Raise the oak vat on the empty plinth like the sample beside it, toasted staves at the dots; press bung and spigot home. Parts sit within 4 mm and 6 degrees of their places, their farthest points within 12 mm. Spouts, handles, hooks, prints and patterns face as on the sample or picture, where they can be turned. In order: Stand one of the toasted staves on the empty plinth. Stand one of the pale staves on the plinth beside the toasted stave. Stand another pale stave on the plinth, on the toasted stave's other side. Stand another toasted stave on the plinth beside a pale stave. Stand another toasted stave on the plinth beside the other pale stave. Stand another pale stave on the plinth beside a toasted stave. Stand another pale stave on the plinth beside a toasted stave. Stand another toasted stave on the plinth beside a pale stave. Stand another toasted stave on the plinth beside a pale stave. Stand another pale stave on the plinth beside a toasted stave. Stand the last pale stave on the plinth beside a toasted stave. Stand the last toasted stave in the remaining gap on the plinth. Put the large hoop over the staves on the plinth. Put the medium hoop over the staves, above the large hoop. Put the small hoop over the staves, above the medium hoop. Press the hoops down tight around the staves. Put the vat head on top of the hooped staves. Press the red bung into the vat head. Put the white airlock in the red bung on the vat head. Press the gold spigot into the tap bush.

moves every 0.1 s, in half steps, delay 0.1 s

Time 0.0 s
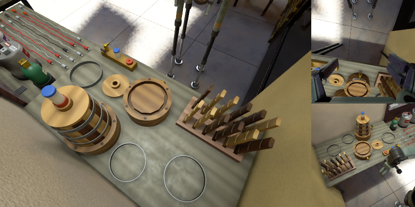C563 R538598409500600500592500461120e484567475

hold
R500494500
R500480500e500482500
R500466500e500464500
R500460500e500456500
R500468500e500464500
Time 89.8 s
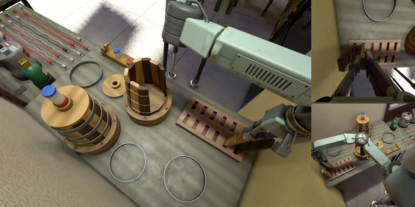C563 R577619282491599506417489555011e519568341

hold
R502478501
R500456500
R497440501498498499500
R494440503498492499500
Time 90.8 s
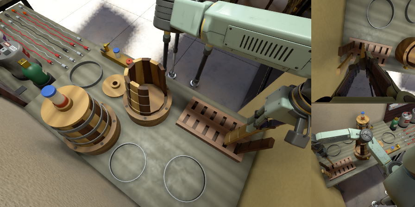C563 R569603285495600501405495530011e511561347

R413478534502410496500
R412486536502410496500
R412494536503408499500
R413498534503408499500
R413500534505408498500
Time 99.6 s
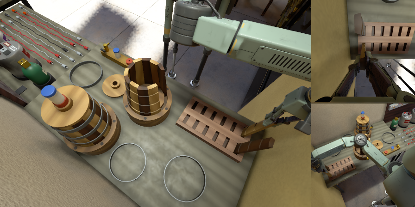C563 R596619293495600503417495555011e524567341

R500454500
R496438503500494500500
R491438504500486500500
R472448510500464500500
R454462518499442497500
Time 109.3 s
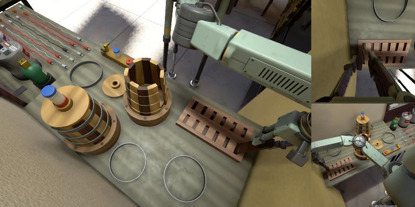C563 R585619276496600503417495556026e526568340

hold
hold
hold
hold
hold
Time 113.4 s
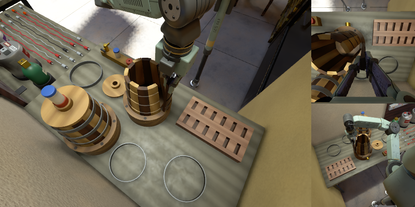C563 R512598316497600502583503445011e465569383

R483506514500498500500
R489508508e494498515
R495510504e499490513
R504510497e505482507
R510506494e508482502
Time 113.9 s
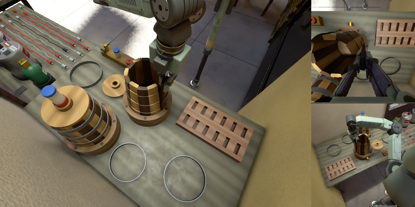C563 R509600318497600502584503445011e462569387

R506506497e504488500
R500510500
R487512507493500492500
R479514513490500485500
R475518516489500483500
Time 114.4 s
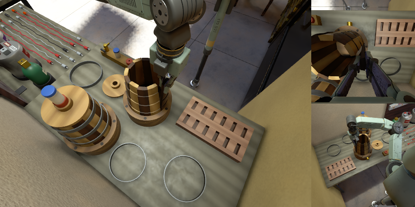C563 R509603318499600500584500445011e462568389

R480520512492500486500
R490512506
R496504503
hold
hold
R500500500500500500515
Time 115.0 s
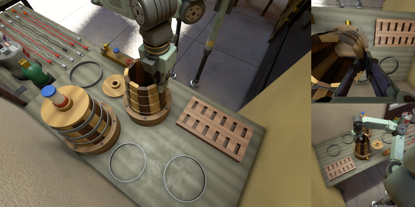C563 R505606320507600495583491446011e456575397

hold
hold
hold
hold
hold
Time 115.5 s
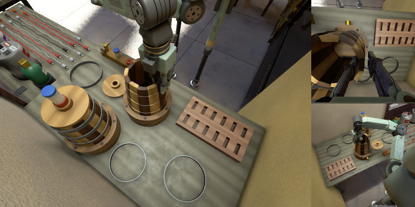C563 R505606320507600495583491446026e456575397

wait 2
R499472502
R494446503500500500497
R481440510
R465454517502502501500
R436468529502506501500
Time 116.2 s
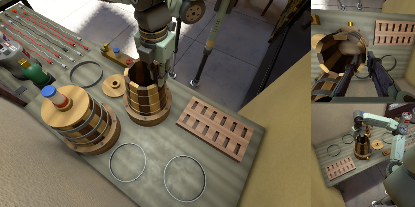C563 R502596322507600495583491445023e458571397

R412476538502508501500e492482569
R393486548502508501500e493478587
R387494552503508504500e491494582
R385510551503508504500e491506575
R389526548503508504500e497500576
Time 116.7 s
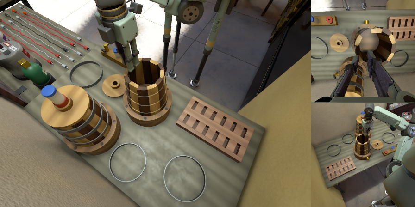C563 R477592333505600496580493440023e456568414

R396546548503510504500e495512571
R401564546503510504500e489532560
R411580542503510504500e491534554
R418588537503508504500e500518555
R423592535501508503500e499524547
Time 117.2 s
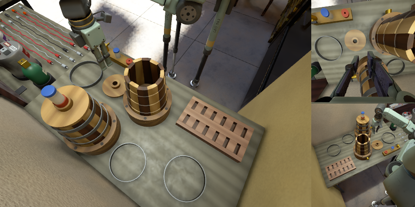C563 R452608345503600498574496433023e454574431

R426596535501508503500
R429600534501508503500
R432600533503508504500
R432598531503508504500
R438594530501508503500
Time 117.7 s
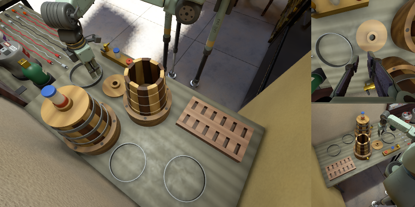C563 R433633354501600499569498428023e452584442

R450580525501506503500
R464556516502506501500
R482526508
R494508503
hold
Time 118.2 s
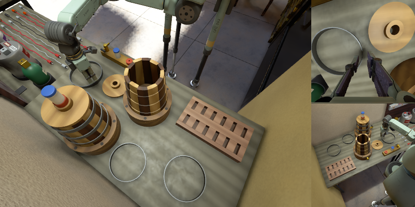C563 R423649359501600500566500425023e451593444

hold
hold
hold
R500520500499500502500
R498542499
R496554498
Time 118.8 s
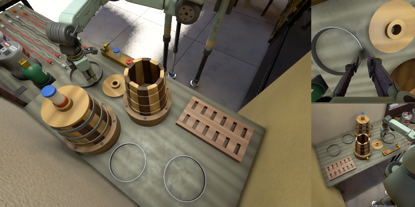C563 R423651359500600500566500425023e451593445

R498546499
R500528500
hold
R500500500
R500500500500500500477
hold
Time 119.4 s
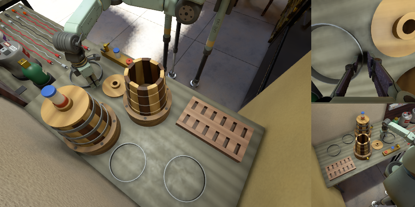C563 R422659359500600500566500425023e451598445

hold
hold
hold
hold
hold
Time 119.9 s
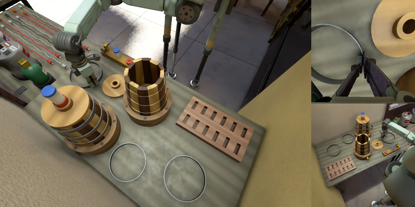C563 R422659359500600500566500425002e451598445

hold
hold
hold
hold
hold
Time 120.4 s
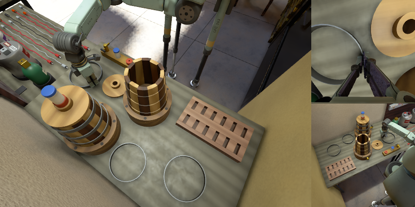C563 R422659359500600500566500425002e451598445

R506476497
R514450492
R533424482502500501500
R549410472504500502500
R558400466504500505500
